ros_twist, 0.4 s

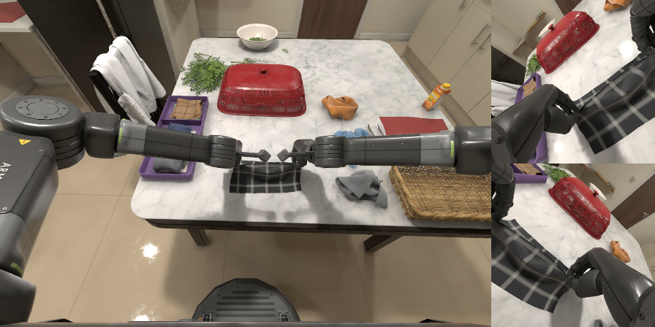R 500 -171 68, 1 0 -100, 100 8 1, 0, tips 16 46 121, 21 59 126, 4 56 124, -13 52 122, -28 54 109. L 500 32 66, 0 0 -100, -100 9 0, 0, tips 16 -47 121, 20 -59 126, 4 -54 124, -13 -53 122, -28 -55 109. Base. Head 0 52. Camera 79 -1 643, 60 0 -80, 0 -100 0

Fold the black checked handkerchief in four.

right_twist: {linear: {x: -0.024, y: 0.001, z: 0.081}, angular: {x: 0.00, y: 0.02, z: 0.02}}
right_gripper: {position: 0.000}
right_thumb: {thumb_x: -0.001, thumb_y: 0.004, thumb_z: -0.001}
right_index: {index_x: 0.000, index_y: 0.000, index_z: 0.000}
right_middle: {middle_x: 0.001, middle_y: -0.003, middle_z: 0.000}
right_ring: {ring_x: 0.000, ring_y: -0.003, ring_z: 0.000}
right_little: {little_x: 0.000, little_y: -0.002, little_z: 0.000}
left_twist: {linear: {x: -0.023, y: -0.002, z: 0.080}, angular: {x: 0.00, y: 0.04, z: 0.00}}
left_gripper: {position: 0.000}
left_thumb: {thumb_x: 0.001, thumb_y: -0.003, thumb_z: -0.002}
left_index: {index_x: 0.001, index_y: 0.003, index_z: -0.002}
left_middle: {middle_x: -0.001, middle_y: 0.003, middle_z: -0.003}
left_ring: {ring_x: 0.000, ring_y: 0.000, ring_z: 0.000}
left_little: {little_x: 0.000, little_y: 0.000, little_z: 0.000}
cmd_vel: {linear: {x: 0.000, y: 0.000}, angular: {z: 0.000}}
head: {pan: 0.00, tilt: 0.00}
